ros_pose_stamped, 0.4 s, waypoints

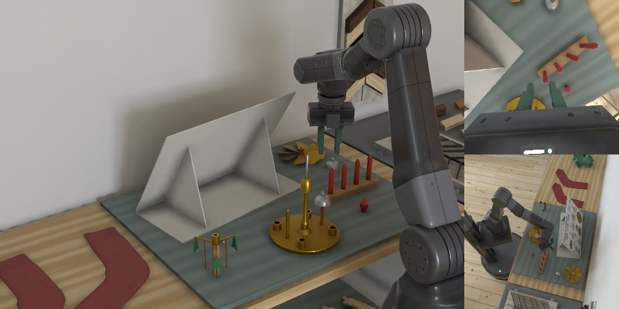R 420 -370 974, 0 0 -100, -88 -47 0, 30. Camera -128 1289 1806, 40 -80 -44, -90 -44 -1
pose: {position: {x: 0.4198, y: -0.3701, z: 0.9743}, orientation: {x: -0.857, y: 0.515, z: 0.002, w: 0.001}}
gripper: {position: 0.0296}

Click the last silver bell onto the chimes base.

pose: {position: {x: 0.4571, y: -0.5117, z: 0.9317}, orientation: {x: -0.936, y: 0.353, z: -0.001, w: 0.002}}
